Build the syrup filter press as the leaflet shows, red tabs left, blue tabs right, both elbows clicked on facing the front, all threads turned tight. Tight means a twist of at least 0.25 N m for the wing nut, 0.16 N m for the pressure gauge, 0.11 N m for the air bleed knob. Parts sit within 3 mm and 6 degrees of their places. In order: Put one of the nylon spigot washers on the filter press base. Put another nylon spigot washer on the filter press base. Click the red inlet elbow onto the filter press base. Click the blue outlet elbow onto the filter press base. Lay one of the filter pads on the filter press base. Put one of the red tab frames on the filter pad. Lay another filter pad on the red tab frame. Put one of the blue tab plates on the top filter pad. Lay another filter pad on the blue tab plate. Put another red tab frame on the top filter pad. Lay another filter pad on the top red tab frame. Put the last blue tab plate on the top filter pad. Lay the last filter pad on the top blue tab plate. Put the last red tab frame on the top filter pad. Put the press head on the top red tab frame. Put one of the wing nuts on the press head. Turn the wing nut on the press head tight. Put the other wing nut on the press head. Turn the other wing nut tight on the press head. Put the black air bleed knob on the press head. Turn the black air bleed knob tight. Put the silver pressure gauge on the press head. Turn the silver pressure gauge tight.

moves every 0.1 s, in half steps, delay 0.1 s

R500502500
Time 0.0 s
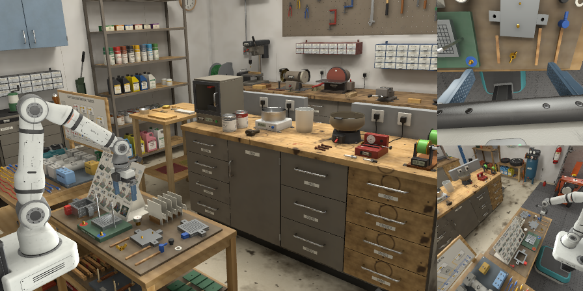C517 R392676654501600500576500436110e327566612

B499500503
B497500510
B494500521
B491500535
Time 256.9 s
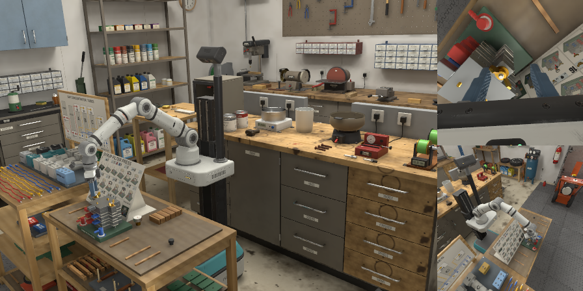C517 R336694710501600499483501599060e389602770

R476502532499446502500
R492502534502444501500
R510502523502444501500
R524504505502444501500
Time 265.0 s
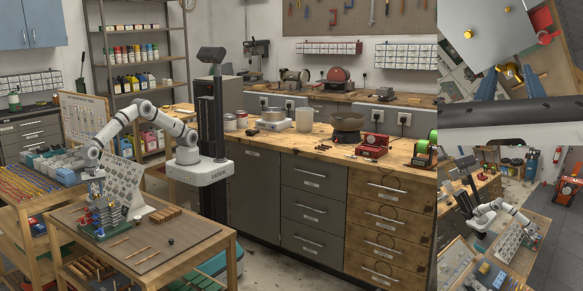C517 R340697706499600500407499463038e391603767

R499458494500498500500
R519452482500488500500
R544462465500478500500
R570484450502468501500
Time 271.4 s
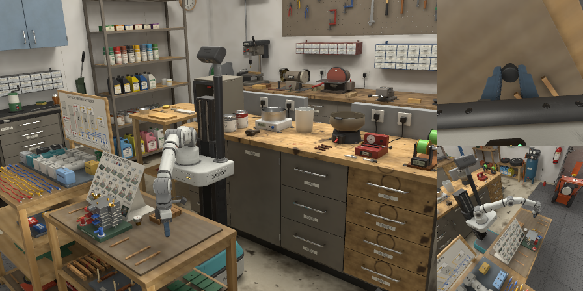C517 R431718650501600500525500403024e433632735

R406448532502488501500
R405448534502488501500
R405448534500488500500
R406448535500488500500
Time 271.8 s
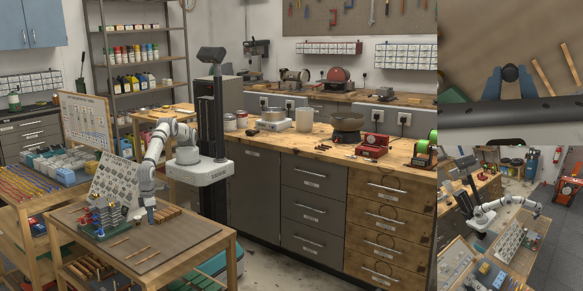C517 R414708657500600500533500405024e426622739

R408448533500488500500
R406450532502488501500
R403450532502488501500
R403448532500490500500
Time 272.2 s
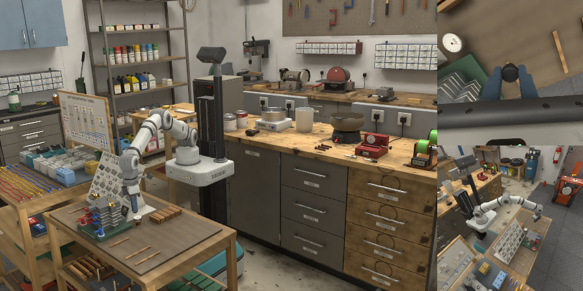C517 R392696667500600500542500409024e414612748

R402454534500490500500
R399460534500488500500
R396472535502488501500
R395484536502488501500
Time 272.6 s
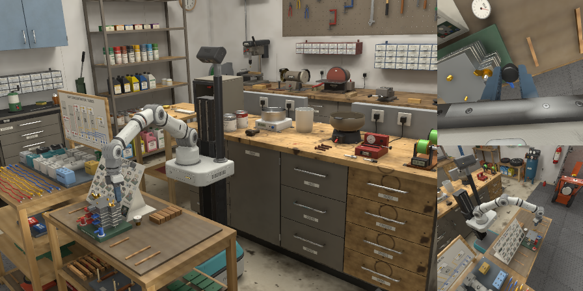C517 R372686675500600500549499413024e405609754

R394502538500488500500
R395518536500490500500
R418530526500492500500
R446534515502494501500
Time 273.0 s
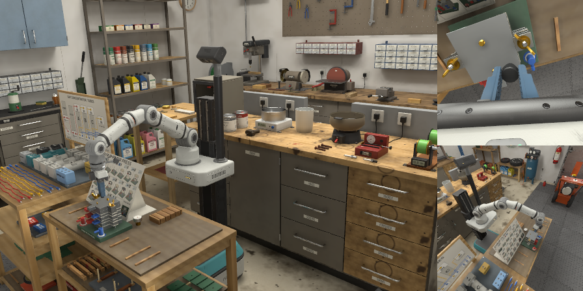C517 R351687684500600500556500417024e395612757

R475524504
hold
R495502494
hold
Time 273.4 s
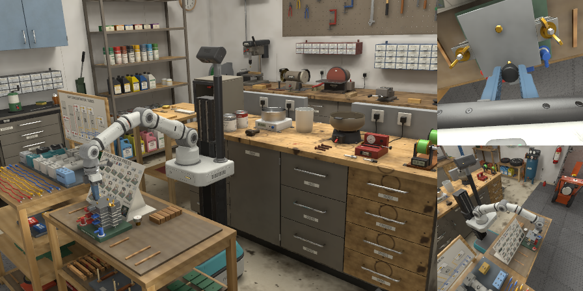C517 R347690686500600500558501418024e393614757

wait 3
R495500494
hold
R495502494
hold
hold
R496512495
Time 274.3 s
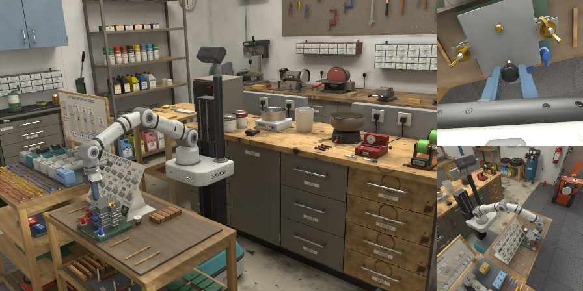C517 R347690686500600500558501418024e393614757

R497522498
R497524498
R496518495
R496512495
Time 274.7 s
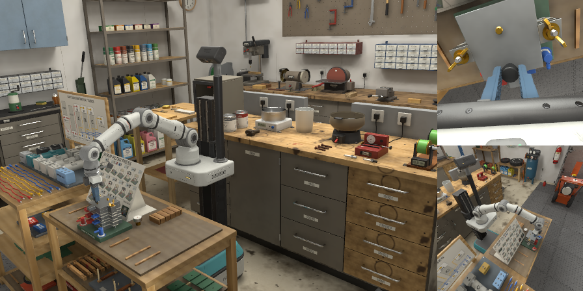C517 R347693687500600500558501418024e393614757

hold
R496508495
R495510494
R496512492
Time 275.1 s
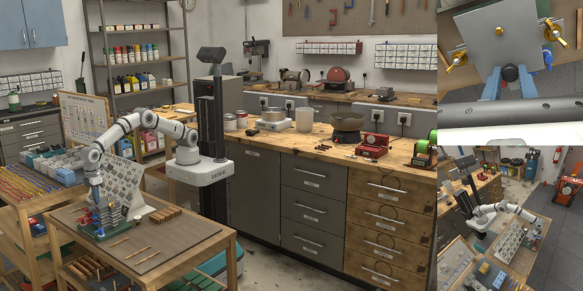C517 R347695687500600500558501418024e393615757

R498510493500506500500
R498510493500544500500
R498510493500586500500
R498510493500610500500
